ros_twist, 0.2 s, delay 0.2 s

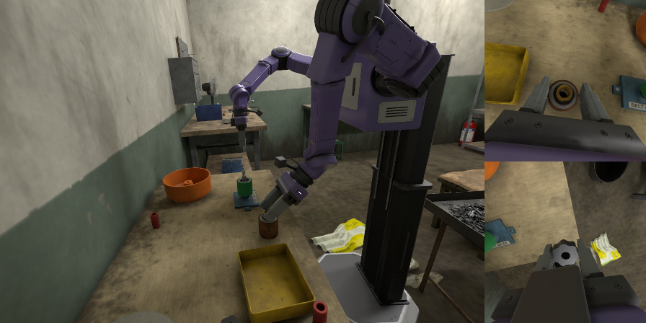R 520 -168 965, 0 0 -100, 1 -100 0, 42. L 451 292 880, 72 9 -69, 12 -99 0, 52. Camera 494 865 1246, 3 -94 -34, -100 -1 -7

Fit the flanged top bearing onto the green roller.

right_twist: {linear: {x: 0.000, y: 0.000, z: 0.000}, angular: {x: 0.00, y: 0.00, z: 0.00}}
right_gripper: {position: 0.032}
left_twist: {linear: {x: -0.001, y: -0.002, z: 0.000}, angular: {x: 0.00, y: 0.00, z: 0.00}}
left_gripper: {position: 0.016}
